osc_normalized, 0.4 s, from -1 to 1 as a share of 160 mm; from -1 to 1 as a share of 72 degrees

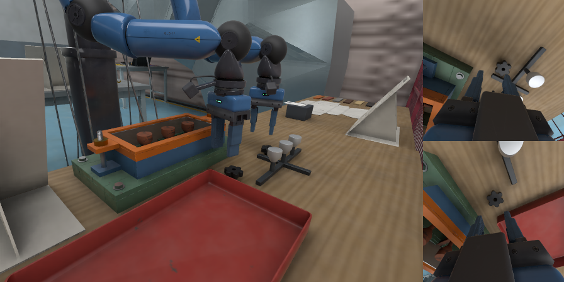R 518 -52 86, 1 0 -100, 94 -34 1, 47. L 524 158 82, 1 0 -100, 96 26 1, 45. Base. Camera 754 -464 279, -52 78 -36, 82 57 5

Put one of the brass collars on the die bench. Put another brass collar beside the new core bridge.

[-0.328, -0.352, 0.256, 0.004, 0.006, -0.177, 0.04, -0.444, -0.156, 0.301, 0.000, 0.000, 0.000, 0.04, 0.000, 0.000, 0.000]
